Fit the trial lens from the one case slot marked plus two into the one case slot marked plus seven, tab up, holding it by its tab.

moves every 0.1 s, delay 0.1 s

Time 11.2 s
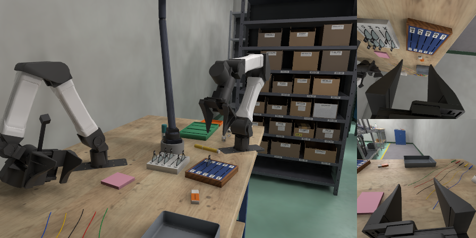C514 R428568412583516446450474417075 L531562471465577447582498442060

hold
hold
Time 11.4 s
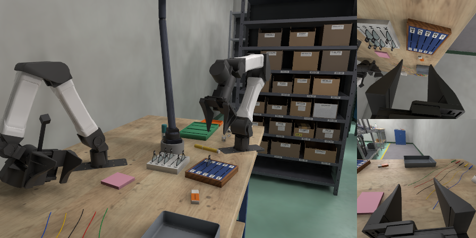C514 R428568412582516446450474417075 L531562472465577447582498442060

hold
hold
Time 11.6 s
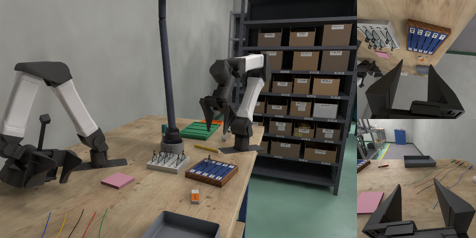C514 R428568412582516446450474417075 L531562472465577447582498442060

hold
hold
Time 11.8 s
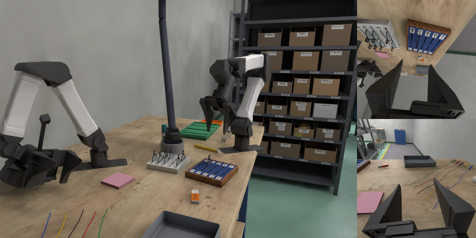C514 R428568412582516446450474417075 L531562472465577447582498442060

hold
hold
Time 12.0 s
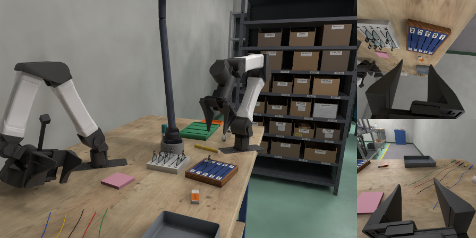C514 R428568412582516446450474417075 L531562472465577447582498442060

hold
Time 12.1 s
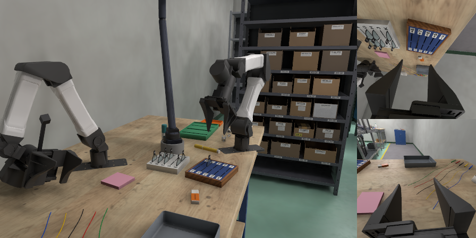C514 R428568412582516446450474417075 L531562472465577447582498442060

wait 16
L499495500
done
